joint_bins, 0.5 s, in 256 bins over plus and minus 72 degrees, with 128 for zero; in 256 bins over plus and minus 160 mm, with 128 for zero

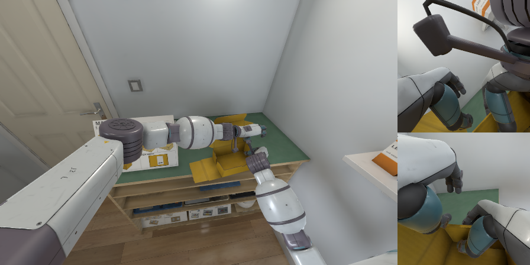R joints 13 22 2 115 -15 -73 105, 663 -436 912, 71 10 -69, 12 -99 -2, 27, tips 21 35 153, 30 82 155, 6 82 154. L joints 93 -2 -105 71 30 3 36, 682 -458 1012, 32 -57 -76, 7 81 -57, 56, tips 21 -20 153, 30 -96 154, 6 -96 155. Torso joints 540. Base. Camera 150 -15 1530, 77 -14 -62, -18 -98 0

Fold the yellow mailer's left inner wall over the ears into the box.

128 128 128 129 128 128 128 62 128 128 128 128 128 128 128 128 128 128 128 128 128 128 128 128 122 128 128 128 128 128 128 128 128 128 128 128 128 128
